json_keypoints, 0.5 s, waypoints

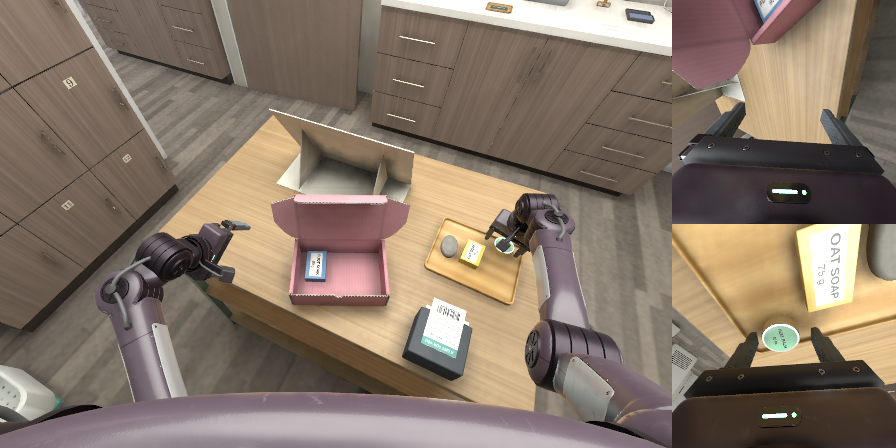R 586 -462 833, 16 -13 -98, 65 76 0, 76. L 487 257 946, 56 -20 -80, -65 49 -58, 110. Base. Camera 128 1 1562, 58 2 -82, 3 -100 0
{"right": {"points": [566.6, -445.9, 950.6, 554.2, -498.1, 833.0, 616.8, -425.0, 833.3]}, "left": {"points": [418.9, 281.1, 1042.5, 444.3, 288.3, 908.7, 528.8, 225.2, 984.2]}, "base": [0.0, 0.0, 0.000]}

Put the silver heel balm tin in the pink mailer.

{"right": {"points": [566.4, -445.5, 945.8, 567.4, -483.0, 828.5, 603.9, -440.3, 828.6]}, "left": {"points": [419.1, 280.8, 1042.5, 444.5, 287.9, 908.7, 529.0, 224.8, 984.1]}, "base": [0.0, 0.1, 0.001]}
